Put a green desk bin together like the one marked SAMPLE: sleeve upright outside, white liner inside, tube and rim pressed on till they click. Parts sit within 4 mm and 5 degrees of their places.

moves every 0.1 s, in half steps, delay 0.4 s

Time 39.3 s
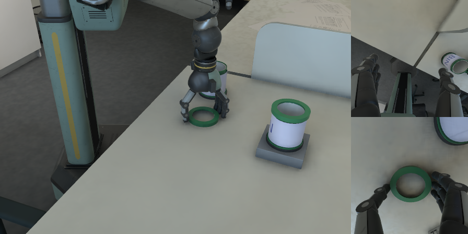C534 R520651475500600500593500537087t500450647i523553648m500555648r477554648e460544448 L544596574500600500500500400126t500576645i523426647m500426647r477426647e503515639

R496498500r500485499
R496476500
R498450504501502502500
R502430515500504500500
R506418526498506501500t500530495i500487500m500479500r500487500
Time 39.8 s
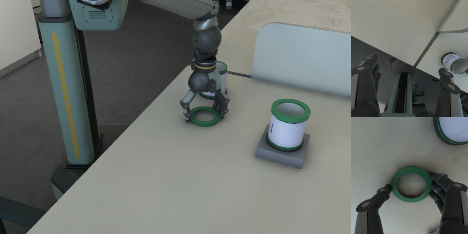C534 R520651475501600500593499537084t500452646i523549647m500554647r477550647e459545448 L544596574500600500500500400126t500576645i523426647m500426647r477426647e503515639

R510412536498506501500
R513412541500506500500
R517432555500506500500
R522456568500506500500
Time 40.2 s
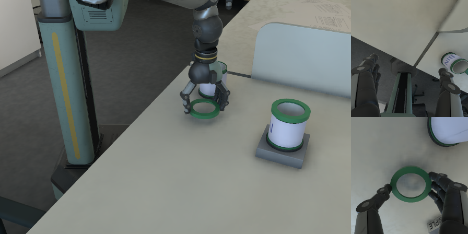C534 R520640477500600500594499535084t500452646i523548647m500554647r477549647e457538450 L544596574500600500500500400126t500576645i523426647m500426647r477426647e503515639

R525478573501506502500
R522494568501506502500
R518500557
R511498542
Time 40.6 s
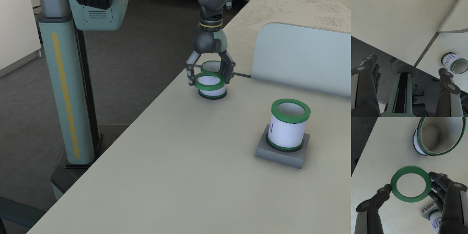C534 R524624487500600500595500530084t500452646i523548647m500554647r477549647e461527458 L544596574500600500500500400126t500576645i523426647m500426647r477426647e503515639

R504498523
hold
R498498501502500499500
hold
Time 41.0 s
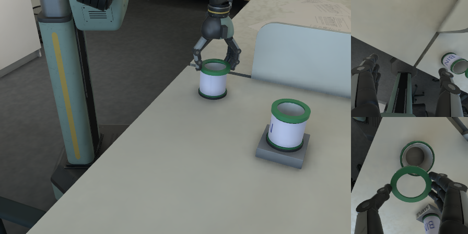C534 R529623500499600499596501527084t500452646i523548647m500554647r477549647e470523465 L544596574500600500500500400126t500576645i523426647m500426647r477426647e503515638

R498498504
R498500515
R497500530497500499500
R495502538
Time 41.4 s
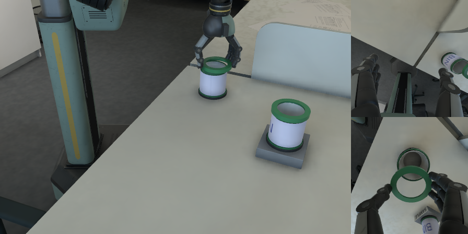C534 R530623502500600500596500527084t500452646i523548647m500554647r477549647e470523465 L544596574500600500500500400126t500576645i523426647m500426647r477426647e503515638

R494502541
R495506531
R497510518e520510507
R498512508500500500500e519520496
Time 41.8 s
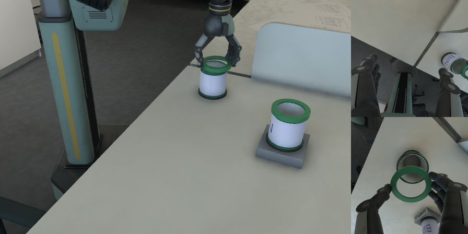C534 R530623506500600499596500527084t500452646i523548647m500554647r477549647e473522467 L544596574500600500500500400126t500576645i523426647m500426647r477426647e503515639

R499510503e515520494
R498508501e511512498
R498506504e508506502
R498508504e510506501
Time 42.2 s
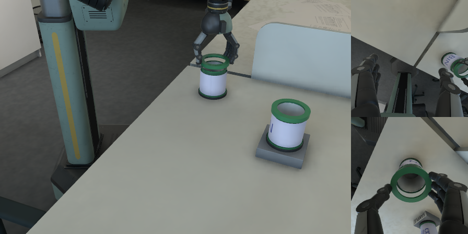C534 R529625512500600499596501527084t500452646i523548647m500554647r477549647e477523468 L544596574500600500500500400126t500576645i523426647m500426647r477426647e503515638

R498510501e510506501
R498510501e508506502
R498510501e508506502
R498512501e511506503
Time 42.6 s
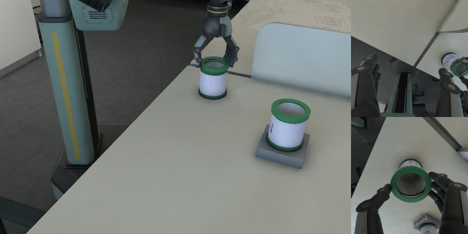C534 R529627512500600499596501527084t500452646i523548647m500554647r477549647e478525467 L544596574500600500500500400126t500576645i523426647m500426647r477426647e503515638

R498516501e511508503
R498518501498500501500e513510502
R498520501t500529495i500486500m500481500r500485500e513510502
Re513508502
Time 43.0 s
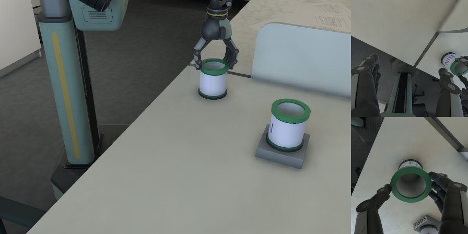C534 R529629512500600499596500527084t500452646i523548647m500554647r477549647e479525467 L544596574500600500500500400126t500576645i523426647m500426647r477426647e503515638

R497516499
R497510499
R497500499
R497494499
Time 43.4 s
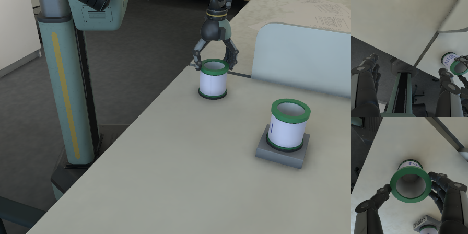C534 R530630512501600499596500527084t500451645i523547647m500553647r477548647e479526467 L544596574500600500500500400126t500576645i523426647m500426647r477426647e503515638

R497490499
R498486501
R497486502
hold
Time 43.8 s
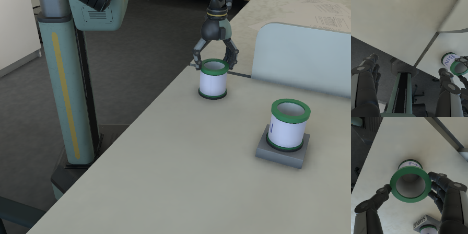C534 R530629512500600499596500527084t500451645i523548647m500553647r477548647e479526467 L544596574500600500500500400126t500576645i523426647m500426647r477426647e503516638

hold
hold
R499502503t500522498i500490500m500486500r500489500
R499506503t500508500i500496500m500495500r500496500
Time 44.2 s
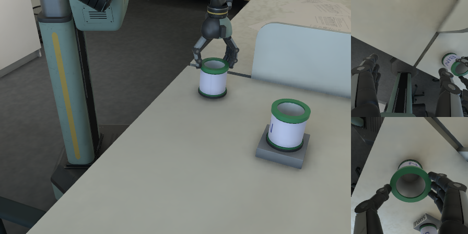C534 R529628512500600499596501527084t500451645i523548647m500553647r477548647e478525467 L544596574500600500500500400126t500576645i523426647m500426647r477426647e503515639

R498504501t500499500i500501500m500501500r500501500
hold
Ri500501500m500501500r500501500
Rt500501500i500501500m500501500r500501500
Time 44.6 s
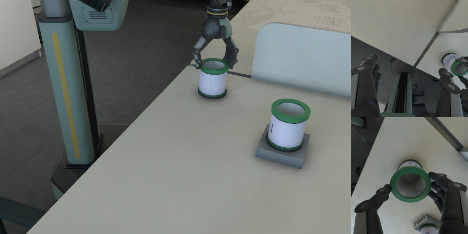C534 R530629512499600499596501527085t500451645i523548647m500553647r477549647e479525467 L544596574500600500500500400126t500576645i523426647m500426647r477426647e503515639

Rt500498500i500504500m500503500r500504500
Rt500492500i500507500m500507500r500507500
Rt500487500i500510500m500510500r500510500
R497496502t500486499i500512499m500511500r500512499
R497482502i500510500m500509500
R498466501t500494500m500504500
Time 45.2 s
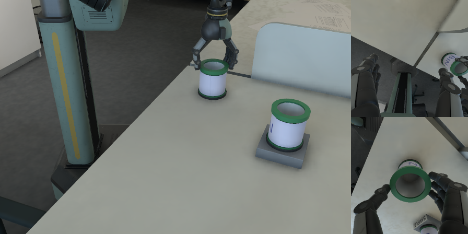C534 R529629512500600499596501527091t500447645i523551647m500556647r477552647e479526467 L544596574500600500500500400126t500576645i523426647m500426647r477426647e503515638

R497446499t500498500i500503500
R492434495m500498500r500501500
R484432481m500497500
R477432462m500497500
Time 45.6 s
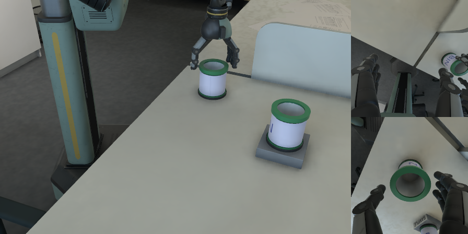C534 R530627512500600499596501527116t500434645i523563647m500568647r477563647e477524467 L544596574500600500500500400126t500576645i523426647m500426647r477426647e503515638

R468442447e438488481
R465450442e433484489
R468460447e437478500
R474466457e449480505
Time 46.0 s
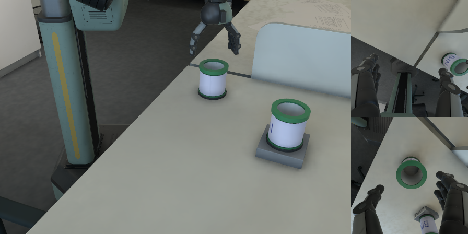C534 R527613508500600498596501527115t500433645i523565647m500566647r477565646e467520466 L544596574500600500500500400126t500576645i523426647m500426647r477426647e503515638

R484478477e473488505
R493492492e495494503
Re504496502
hold
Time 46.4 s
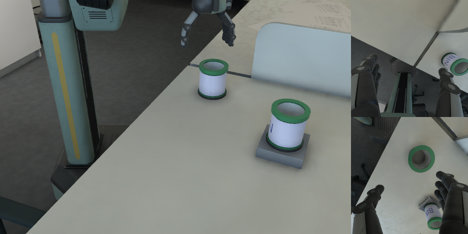C534 R521603496500600499596500527114t500433645i523565647m500565647r477565646e453517464 L544596574500600500500500400126t500576645i523426647m500426647r477426647e503515638

hold
hold
hold
hold
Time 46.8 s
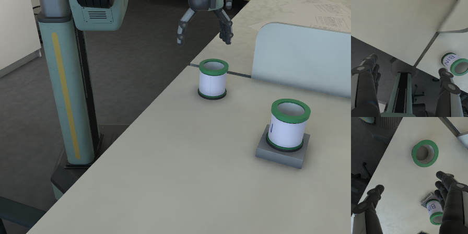C534 R519602494500600499596501527114t500433645i523565647m500565647r477565646e452516465 L544596574500600500500500400126t500576645i523426647m500426647r477426647e503515638

hold
hold
hold
hold
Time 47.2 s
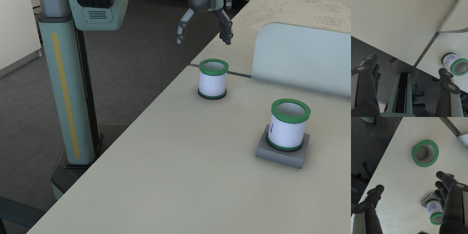C534 R519602494500600498596501527114t500433645i523565647m500565647r477565646e452516465 L544596574500600500500500400126t500576645i523426647m500426647r477426647e503515638

hold
hold
hold
hold
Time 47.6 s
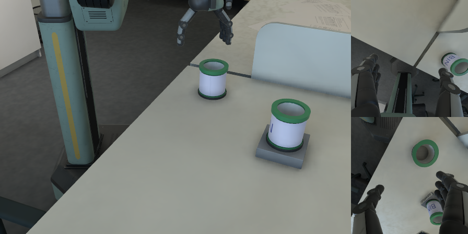C534 R519602494500600498596501527114t500433645i523565647m500565647r477565646e452516465 L544596574500600500500500400126t500576645i523426647m500426647r477426647e503515638

done
